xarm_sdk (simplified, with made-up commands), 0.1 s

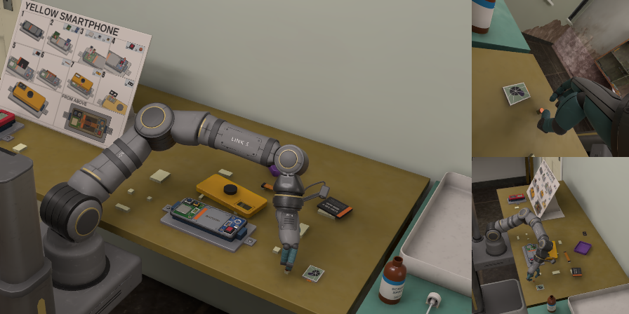R 231 -439 29, -1 -1 -100, -91 -41 1, 12, tips 14 22 90, 14 57 92, 6 36 62. Base. Camera -824 -854 991, 75 40 -53, 50 -87 6
arm.set_servo_cartesian([230.7, -438.8, 28.7, 179.3, -0.6, -65.8])
arm.set_gripper_position(123)
arm.move_thumb(14.1, 22.4, 90.5)
arm.move_index(14.2, 56.9, 91.8)
arm.move_middle(5.7, 36.4, 61.9)
base.move(0.0, 0.0, 0.0)

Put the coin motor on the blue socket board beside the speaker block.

arm.set_servo_cartesian([229.5, -439.1, 15.1, 179.9, -0.1, -65.8])
arm.set_gripper_position(74)
arm.move_thumb(14.6, 24.8, 89.5)
arm.move_index(14.7, 54.0, 90.4)
arm.move_middle(5.7, 36.2, 61.6)
